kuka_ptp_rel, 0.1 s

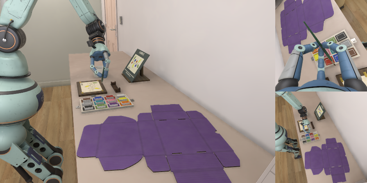R joints 4 18 127 -65 48 -68, 364 -193 154, 0 -68 -74, -48 65 -59, 10, tips 0 -13 146, 10 6 145, -12 7 147. Torso joints 278. Base. Camera 237 -1127 418, 28 89 -35, 96 -30 0

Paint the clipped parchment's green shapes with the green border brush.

PTP_REL {A1 3.52, A2 0.77, A3 -0.26, A4 -2.30, A5 -2.40, A6 -0.55}
GRIP(0.0)
